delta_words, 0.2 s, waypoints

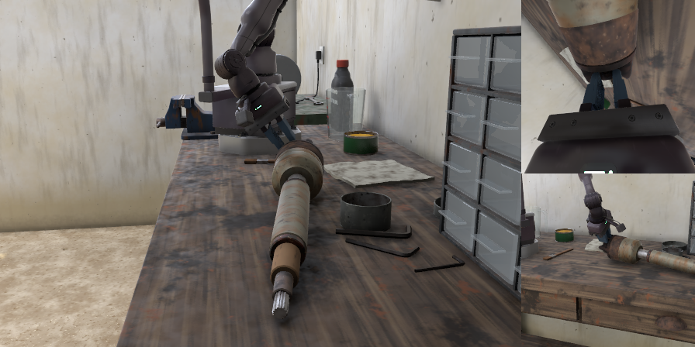R 44 191 1011, 57 82 3, -82 56 12, 17. Camera 1169, -1 25 97, 100 2 0

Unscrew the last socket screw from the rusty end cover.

R left 2 down 2 near 1 tipnear 2 cw 1 tipright 15
